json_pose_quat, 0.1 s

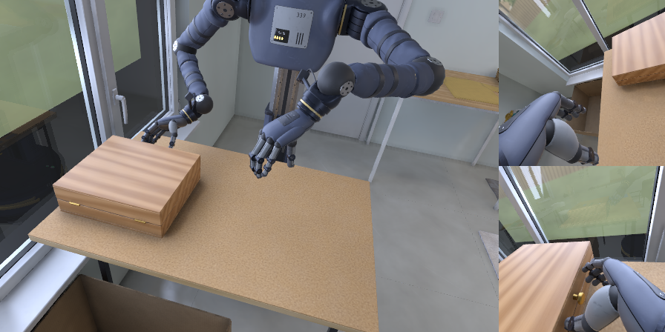R 353 -371 909, 77 0 -64, 0 -100 0, 79, tips 15 4 125, 22 105 123, 4 90 126, -12 90 122, -28 93 107. L 635 70 1138, 3 2 -100, -55 83 0, 70, tips 13 -4 126, 23 -87 129, 4 -89 129, -14 -90 126, -32 -87 110. Base. Camera 1262 139 1569, -80 -16 -58, -26 96 9
{"right": {"position": [0.353, -0.371, 0.909], "rotation": [0.000, 0.906, 0.000, 0.424], "gripper": 0.079, "thumb": [0.015, 0.004, 0.125], "index": [0.022, 0.105, 0.123], "middle": [0.004, 0.090, 0.126], "ring": [-0.012, 0.090, 0.122], "little": [-0.028, 0.093, 0.107]}, "left": {"position": [0.635, 0.070, 1.138], "rotation": [0.015, -0.289, 0.957, 0.005], "gripper": 0.070, "thumb": [0.013, -0.004, 0.126], "index": [0.023, -0.087, 0.129], "middle": [0.004, -0.089, 0.129], "ring": [-0.014, -0.090, 0.126], "little": [-0.032, -0.087, 0.110]}, "base": [0.000, 0.000, 0.000]}

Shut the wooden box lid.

{"right": {"position": [0.345, -0.371, 0.911], "gripper": 0.096, "thumb": [0.015, -0.011, 0.124], "index": [0.021, 0.109, 0.124], "middle": [0.004, 0.107, 0.126], "ring": [-0.012, 0.104, 0.122], "little": [-0.028, 0.104, 0.102]}, "left": {"gripper": 0.096, "thumb": [0.014, 0.013, 0.123], "index": [0.021, -0.107, 0.124], "middle": [0.004, -0.107, 0.125], "ring": [-0.013, -0.104, 0.123], "little": [-0.029, -0.100, 0.104]}}
